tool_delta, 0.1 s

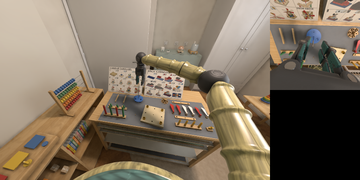R 48 467 724, 0 100 1, 91 1 -42, 36. Base. Camera 706, 0 61 79, 100 0 0

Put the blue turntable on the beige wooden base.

R500499502 B500500500
